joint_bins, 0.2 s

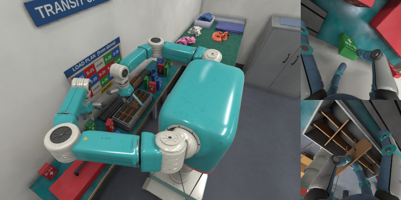R joints 94 20 -74 88 -83 93 -4, 392 13 115, -9 -7 -99, 1 -100 7, 0, tips 0 -5 122, 76 0 121, 0 6 122, -85 0 118. L joints 85 46 -75 87 -96 97 -131, 520 225 106, 4 23 -97, -99 15 0, 33, tips 0 23 124, 96 0 108, 0 -23 123, -90 0 114. Torso joints 429. Base. Camera -2 472 744, 33 -60 -73, -88 -47 -2

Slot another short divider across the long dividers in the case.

127 129 126 133 121 123 131 1 128 128 128 128 128 128 128 128 128 128 128 128 128 128 128 128 128 128 128 67 128 128 128 128 128 128 128 128 128 128 128 128 128 128 128 128
